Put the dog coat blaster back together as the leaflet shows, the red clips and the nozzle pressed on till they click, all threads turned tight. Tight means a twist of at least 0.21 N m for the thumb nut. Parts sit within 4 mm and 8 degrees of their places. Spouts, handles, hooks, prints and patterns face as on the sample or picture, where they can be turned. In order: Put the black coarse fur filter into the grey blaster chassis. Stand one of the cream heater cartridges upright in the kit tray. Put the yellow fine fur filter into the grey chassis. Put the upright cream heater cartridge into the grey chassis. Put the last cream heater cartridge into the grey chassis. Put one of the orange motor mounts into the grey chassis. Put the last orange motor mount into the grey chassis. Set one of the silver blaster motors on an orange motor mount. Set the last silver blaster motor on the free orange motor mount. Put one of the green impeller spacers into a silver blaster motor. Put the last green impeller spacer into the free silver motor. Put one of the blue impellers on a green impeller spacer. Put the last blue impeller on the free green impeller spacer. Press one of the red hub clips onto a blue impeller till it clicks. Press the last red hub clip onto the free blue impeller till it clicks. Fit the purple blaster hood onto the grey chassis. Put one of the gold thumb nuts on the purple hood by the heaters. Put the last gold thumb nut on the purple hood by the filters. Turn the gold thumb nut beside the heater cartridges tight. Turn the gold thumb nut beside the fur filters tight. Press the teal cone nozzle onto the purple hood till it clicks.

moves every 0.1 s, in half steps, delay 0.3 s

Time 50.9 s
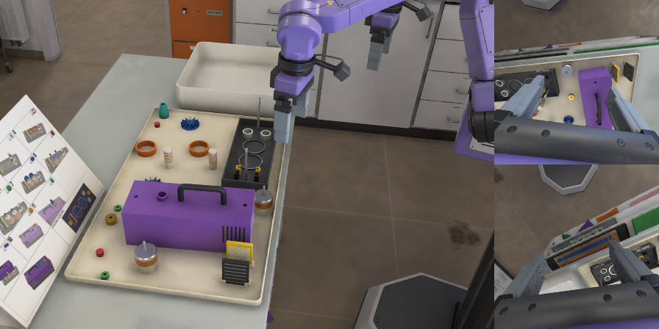C538 R583647548500600500459500409094e629595618 L524649472500600500459500409094e602570492

hold
B500500504
B500500513
B500500527
L500500496 B500500541
B500500554
R500500494 B500500564
L502500496 B500500573
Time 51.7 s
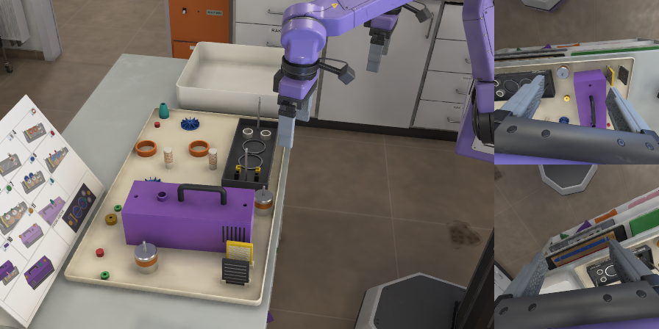C538 R581647543500600500465500406094e622595616 L527649464500600500465500406094e604570488

B500500579
B500500583
L502500498 B500500584
B500500583
B500500579
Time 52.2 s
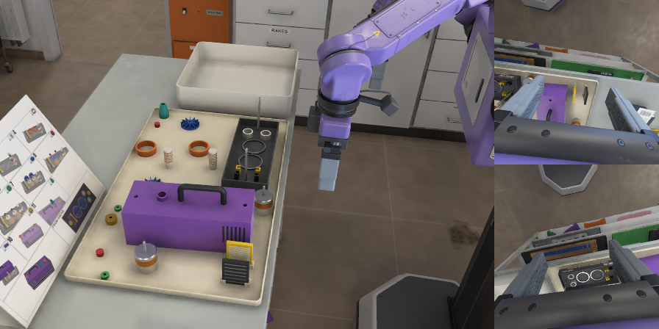C538 R576647521500600500489500401094e599595602 L544649430500600500489500401094e612570474

R500500500 B500500573
B500500564
B500500554
L498498504 B500500542
B500500529
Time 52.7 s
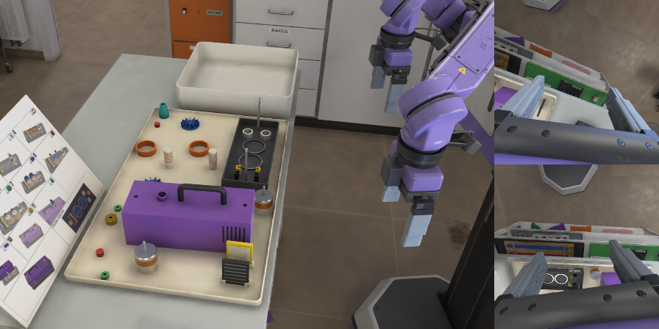C538 R578647497500600500515500401094e578595581 L571649401500600500515500401094e625570461

R500498504 B500500515
L496500504 B504500505
B514500500
R496500502 B529500499
B542500499
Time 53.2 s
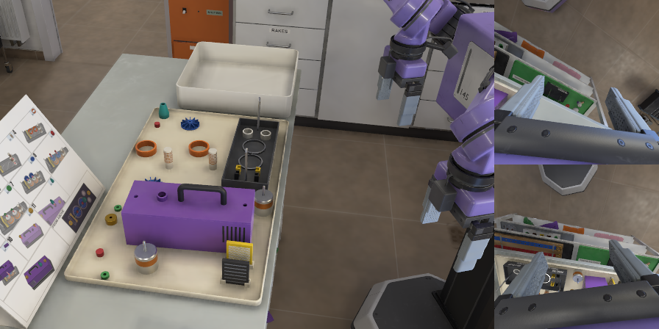C538 R580647489500600500524500403094e572595573 L581649393500600500524500403094e630570458

R486506496 L488506496 B554500499
B562500499
B568500498
B569500498
B569500499
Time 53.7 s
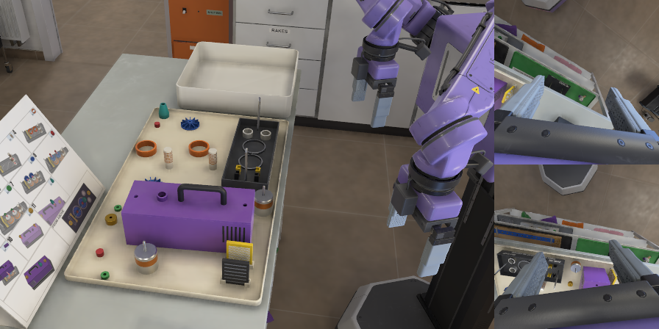C538 R559647484500600500524500403094e552595568 L560649388500600500524500403094e609570453

B565500499
B558500499
B548500499
B536500500
B523500500
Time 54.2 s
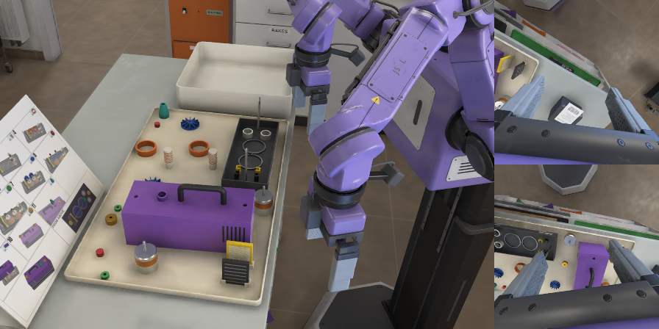C538 R526648477500600500523500403094e520595561 L527649381500600500524500403094e577570445

hold
hold
hold
hold
hold
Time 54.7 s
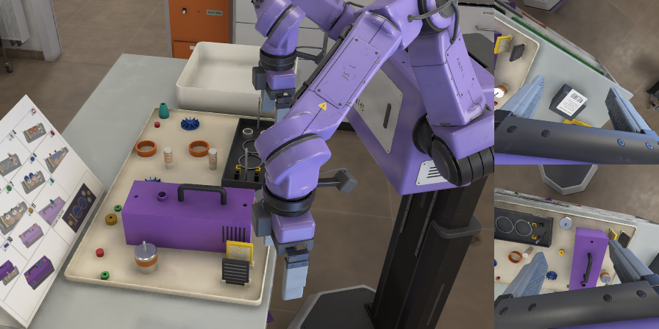C538 R516648475500600500523500403094e510595558 L517649379500600500523500403094e567570443

hold
hold
hold
hold
hold
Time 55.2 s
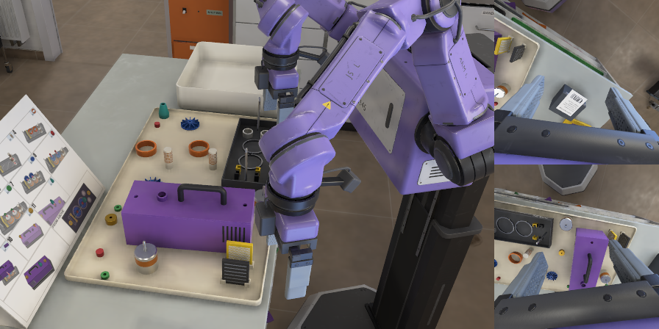C538 R517647475500600500523500403094e510595558 L517649379500600500523500403094e567570443

hold
hold
L498502502
L492504504502498504500
L478512510502494508500
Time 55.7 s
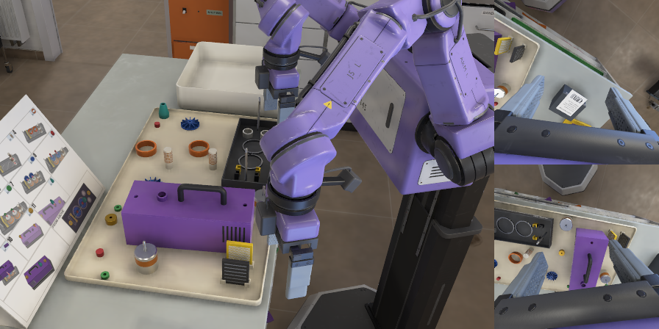C538 R517647475500600500523500403094e510595558 L518649379500600500523500403094e567570443

L460520517506490514500e500498488
L439528527508484520500e502498482
L423534539512478526500e504496476
L409536548515472532500e504496474
L397536558519466536500e505496470
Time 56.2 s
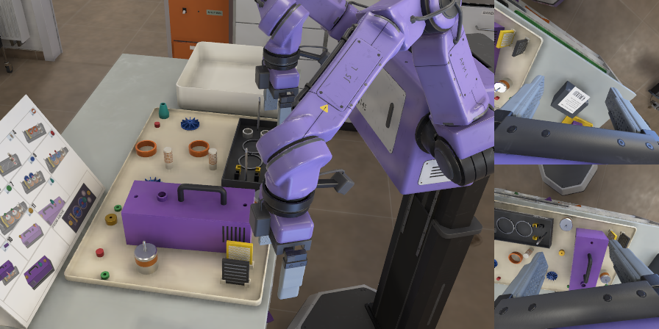C538 R517647475500600500523500403094e510595558 L512652381493600502528504404094e567570441

L387532570525460540500e505496464
L379524580531452545500e507496460
L374514590537444545500e509496456
L374506604541442545500e507498454
L378500614545442543500e505502452
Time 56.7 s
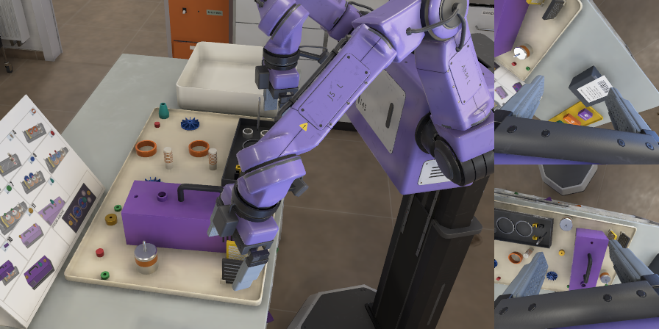C538 R517647475500600500523500403094e510595558 L490659393467594511547527416094e567570435

L386494612547440539500e499506450
L396488600551432535500e495510446
L410480588554426527500e495512442
L429478579558420521500e495516440
L449472571562416513500
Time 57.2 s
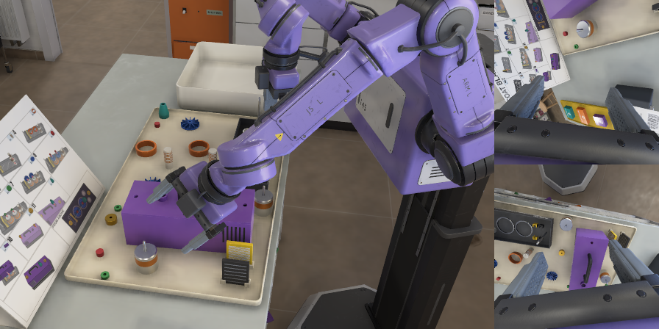C538 R517647475500600500523500403094e510595558 L465659415435574516563564456094e567570426

L469480557570408505500e493524434
L483492538578398497500e487534424
L498502518584390494500e482544412
L510506500586386490500e479548422
L524506492584384488500e483550428
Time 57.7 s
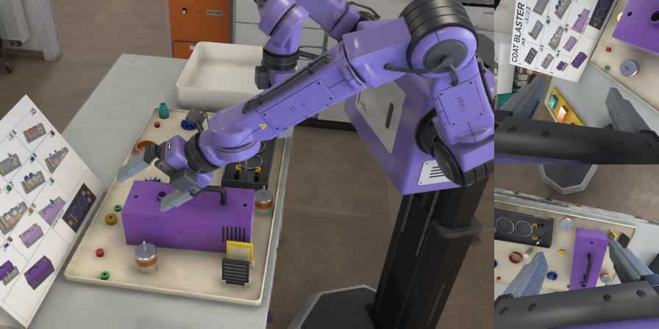C538 R517647475500600500523500403094e510595558 L455656429423564503563575521094e566573418

L540506489580384485500e487552434
L554504487576384483500e491552438
L566500485572384481500e495550440
L572496481566388477500e497550442
L578494481560392475500e501550446
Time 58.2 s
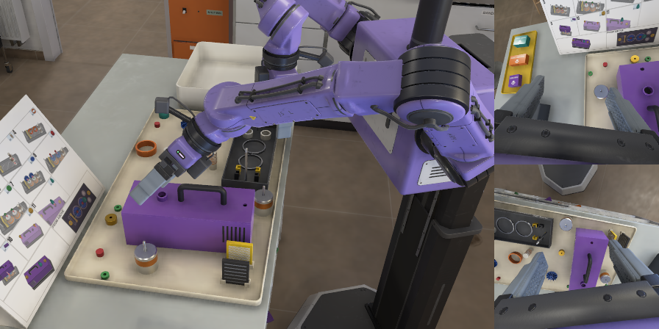C538 R517647475500600500523500403094e510595558 L460657429437576483507527596094e562585398

L582492484555398473500e505548452
L584488488549402473500e507544458
L582484492543410471500e509540462
L578482493537418471500e509536466
L572480493533428473500e509532470
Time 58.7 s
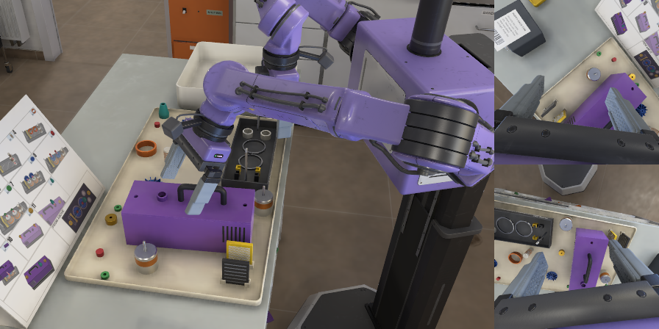C538 R517647475500600500523500403094e510595558 L476655425466592482435491576094e563595387

L566480495526436474500e510528474
L556480495522446476500e510524478
L548482497516456478500e508520484
L536486499512468482500e506514488
L526490500508478488500e504510492
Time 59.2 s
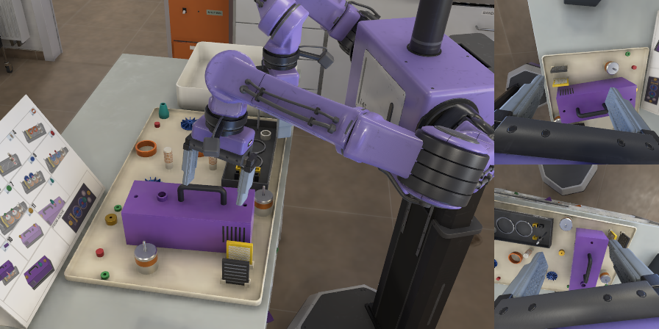C538 R517647475500600500523500403094e510595558 L491651424491599494405493529094e565602380

L514494500504488492500
hold
hold
L500500502500500500500
hold
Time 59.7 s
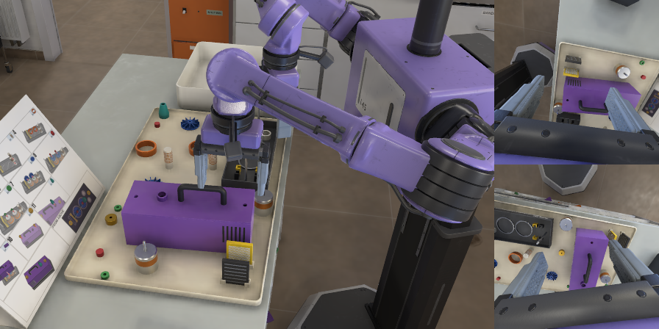C538 R517647475500600500523500403094e510595558 L496649424500600500401500513094e566604379

hold
R486498510500506500500 L506512510500500500475
R468498521500516500500 L512528518
R439498541500528500500 L514558522
R419500557500540500500 L510586518
R405500566500546500500 L504612510
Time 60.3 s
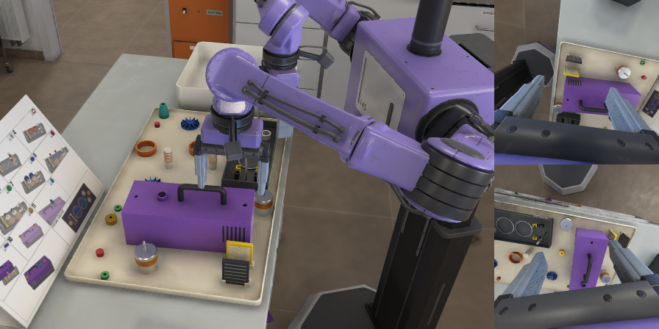C538 R516647475500600500522500402094e510595560 L496649424500600500401500513071e566605379

R399502570500548500500 L502630504
R399506568500548500500 L500636500
R399518568500548500500 L502638500
R401540566502548500500 L500626500
R405564566502546500500 L500612500
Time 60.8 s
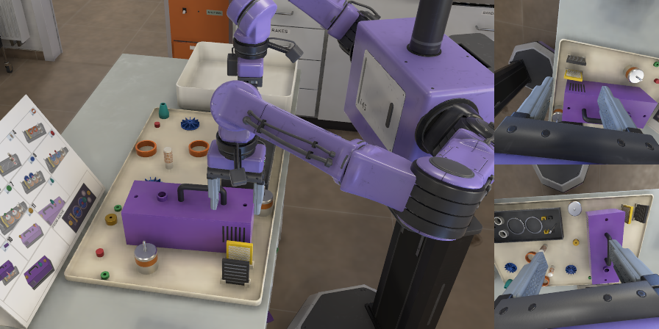C538 R499647487501600500493500400094e511598571 L498670427500600500401500513069e564614376

R411586562502544502500 L500582500
R417598556500540502500 L500556500
R421604553500538502500
R425604553500536502500 L502510500
R425606553500536502500
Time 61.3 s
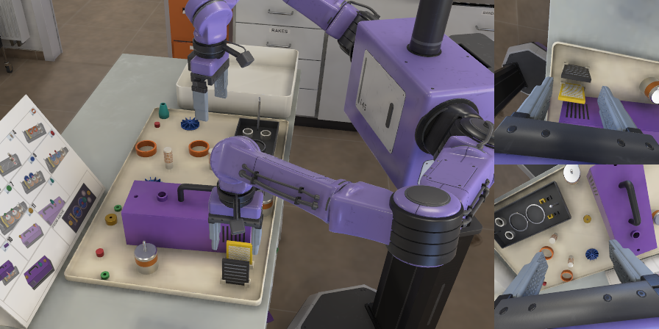C538 R478658501501600500460500408094e509605579 L498694427500600500401500513069e561623375

R423604553500536500500
R419602555500538500500
R419592555500538500500
R433572547500534502500
R451548535500524502500
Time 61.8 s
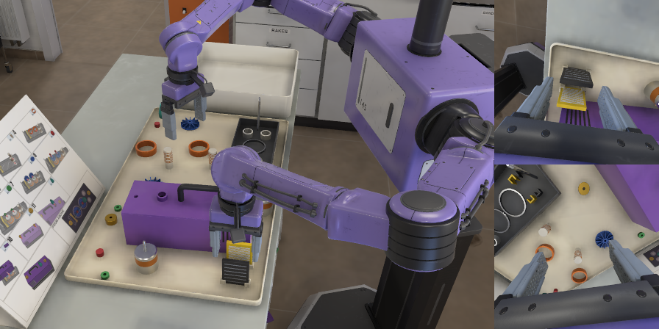C538 R462681512501600500437500422094e507616582 L498696427500600500401500513069e561623375

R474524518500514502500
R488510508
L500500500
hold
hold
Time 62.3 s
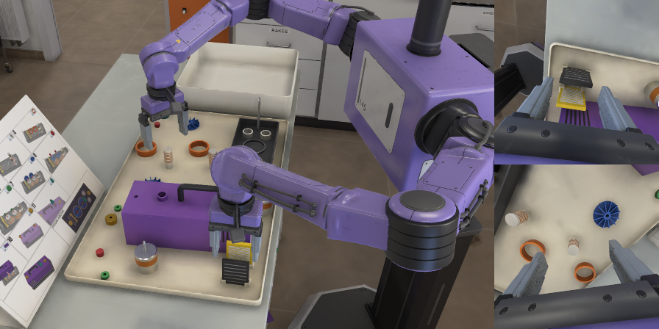C538 R450693520500600500423500436094e505622581 L498696427500600500401500513069e561623375

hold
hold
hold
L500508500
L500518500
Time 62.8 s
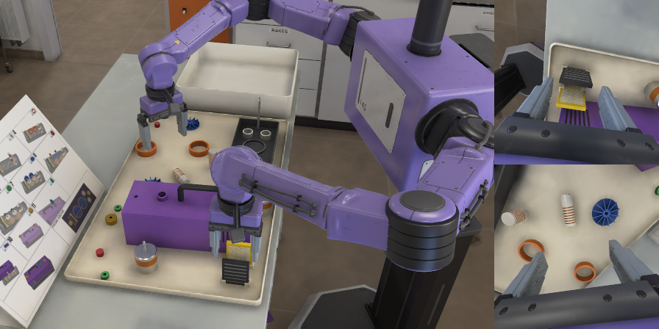C538 R450693520500600500423500437094e505622581 L498696427500600500401500513069e561623375

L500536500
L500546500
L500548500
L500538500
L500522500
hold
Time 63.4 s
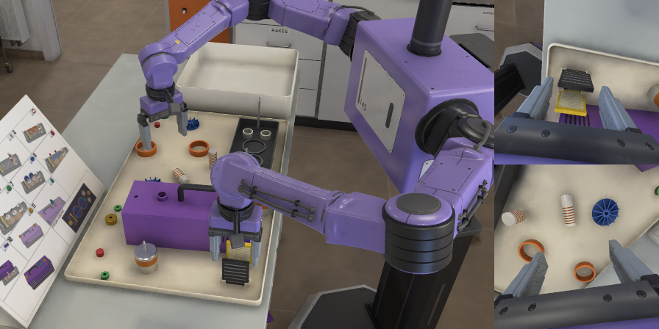C538 R450693520500600500423500437094e505622581 L498702427500600500401500513069e560626375

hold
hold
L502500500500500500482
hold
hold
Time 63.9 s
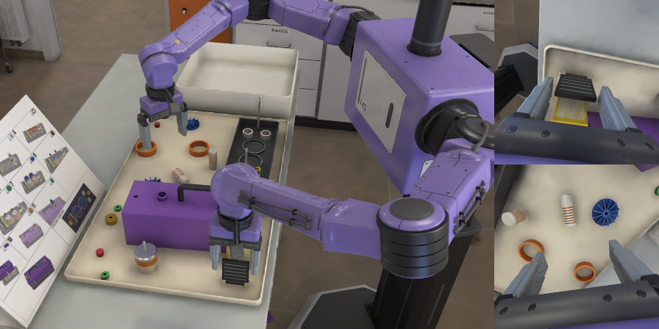C538 R450693520500600500423500437094e505622581 L498706427500600500401500513069e560627376

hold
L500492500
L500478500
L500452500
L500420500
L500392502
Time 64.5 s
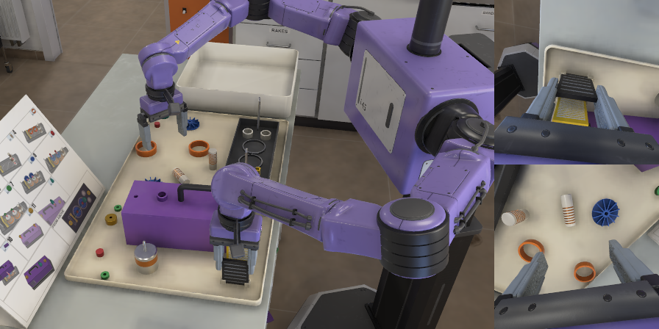C538 R450693520500600500423500437094e505622581 L498705427500600500401500513055e560627375

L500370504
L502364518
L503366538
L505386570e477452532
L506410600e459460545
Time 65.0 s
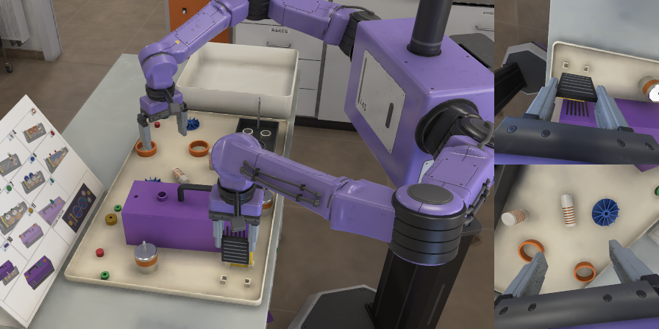C538 R450693520500600500423500437094e505622581 L498686427500600500401500513055e562620375

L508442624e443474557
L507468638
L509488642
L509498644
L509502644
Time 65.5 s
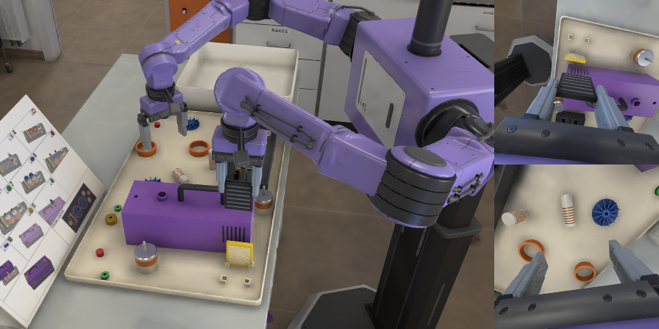C538 R450693520500600500423500437094e505622581 L499665448500600499401500513055e554609385

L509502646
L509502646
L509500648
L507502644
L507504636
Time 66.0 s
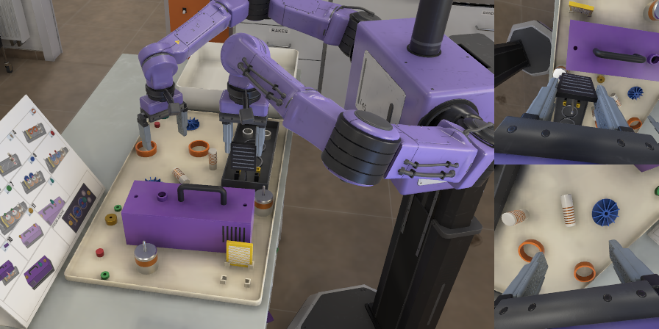C538 R450693520500600500423500437094e505622581 L501665478500600499401501513055e540608405

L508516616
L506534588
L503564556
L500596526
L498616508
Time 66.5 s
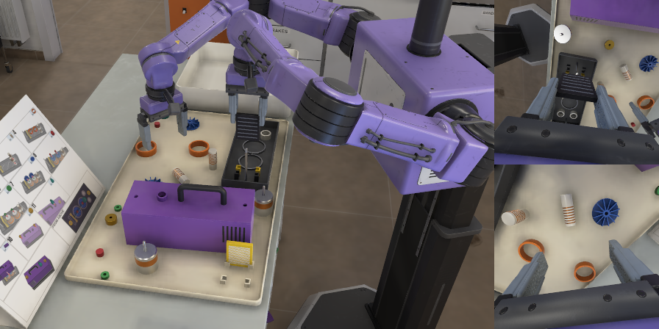C538 R450693520500600500423500437094e505622581 L503667505501600499401501513055e533609427

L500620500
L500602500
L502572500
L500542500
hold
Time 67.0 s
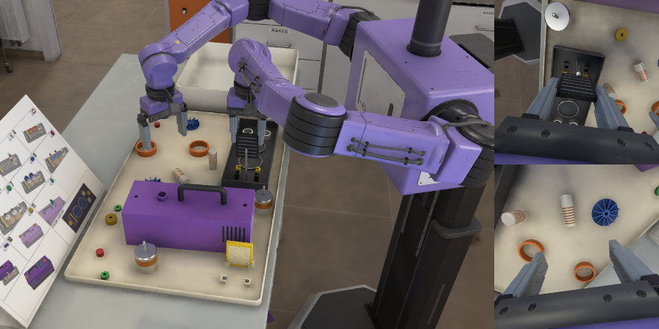C538 R450693520500600500423500437094e505622581 L503688509501600500401501513055e529621430

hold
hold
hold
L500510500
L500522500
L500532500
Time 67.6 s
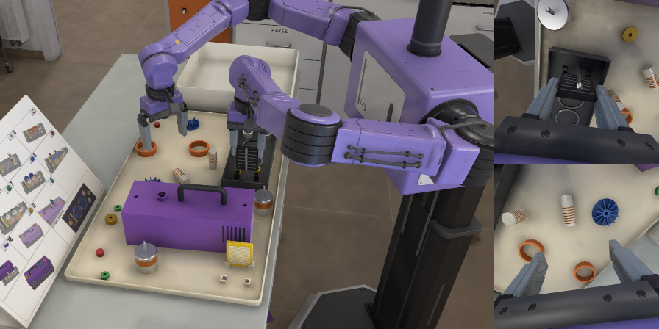C538 R450693520500600500423500437094e505622581 L503694509500600500401500513055e529624431

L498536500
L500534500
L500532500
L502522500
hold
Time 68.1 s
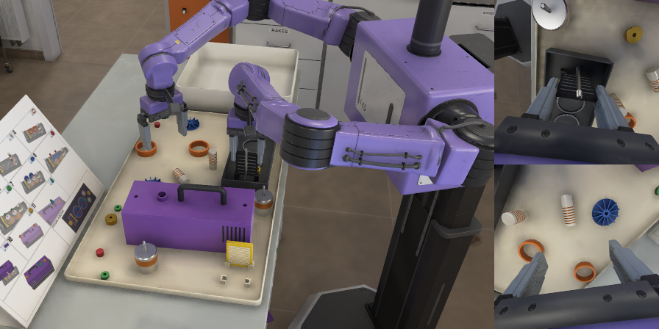C538 R450693520500600500423500437094e505622581 L502700509500600500401500513055e528627431

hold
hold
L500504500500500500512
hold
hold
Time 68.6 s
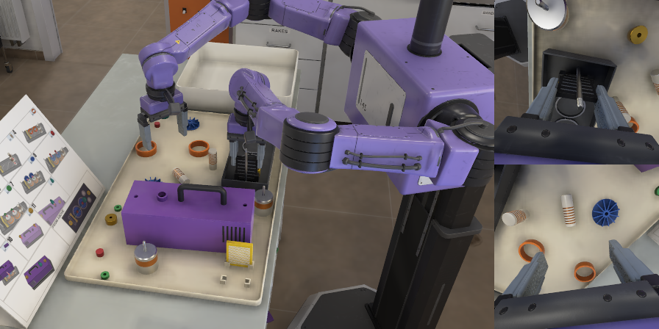C538 R450693520500600500423500437094e505622581 L503702509500600500401500513055e528629431

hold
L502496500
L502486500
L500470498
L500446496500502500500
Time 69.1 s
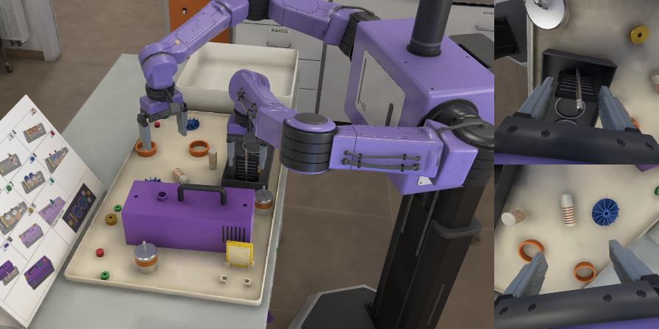C538 R450693520500600500423500437094e505622581 L503702509500600500401500513067e528629431

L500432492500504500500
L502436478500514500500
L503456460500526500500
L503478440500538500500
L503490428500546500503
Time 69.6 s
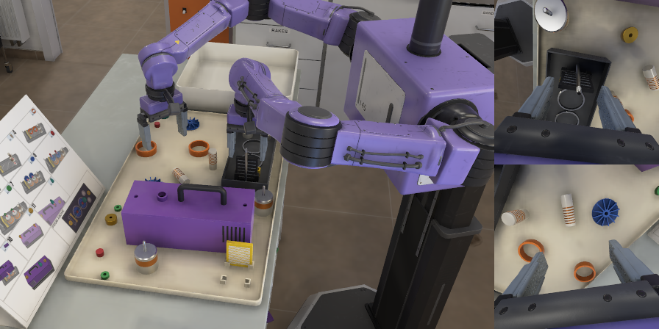C538 R450693520500600500423500437094e505622581 L503692508500600500401500515067e529623429

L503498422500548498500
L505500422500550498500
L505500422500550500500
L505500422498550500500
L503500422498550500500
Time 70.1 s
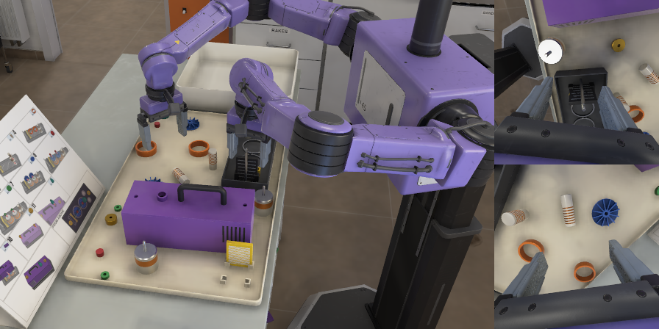C538 R450693520500600500423500437094e505622581 L503689494500600500411500545070e532620416

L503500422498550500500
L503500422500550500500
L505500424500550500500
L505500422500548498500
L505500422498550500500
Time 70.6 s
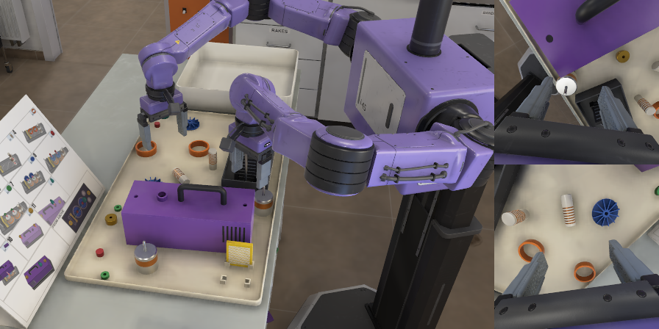C538 R450693520500600500423500437094e505622581 L504689477500600500433500574070e538617402

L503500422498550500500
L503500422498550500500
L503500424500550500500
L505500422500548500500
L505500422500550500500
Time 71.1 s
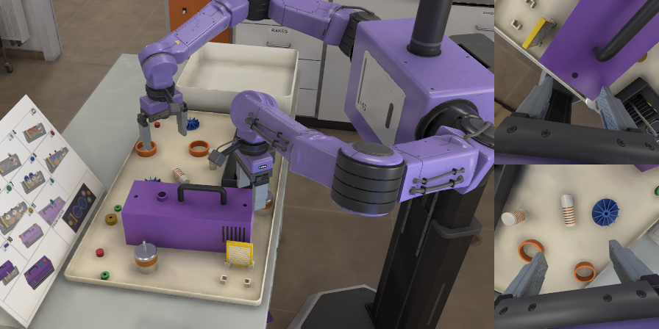C538 R450693520500600500423500437094e505622581 L505690461500600500464500593070e547615390

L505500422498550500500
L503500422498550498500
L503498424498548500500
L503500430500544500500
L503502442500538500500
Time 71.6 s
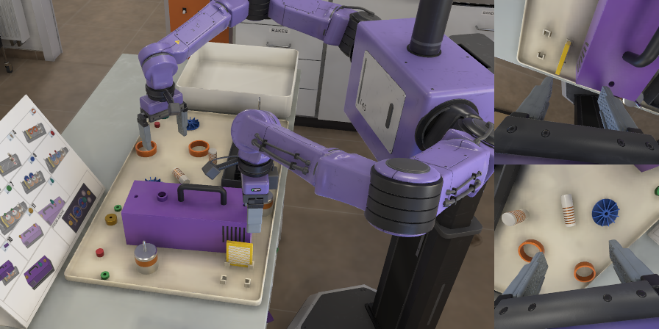C538 R450693520500600500423500437094e505622581 L506690444500600500500500600070e557615380

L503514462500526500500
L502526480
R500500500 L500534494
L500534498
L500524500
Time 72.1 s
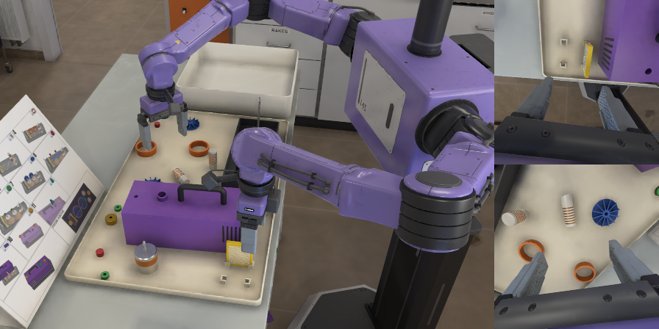C538 R450693520500600500423500437094e505622581 L507691433500600500525500597070e564615375

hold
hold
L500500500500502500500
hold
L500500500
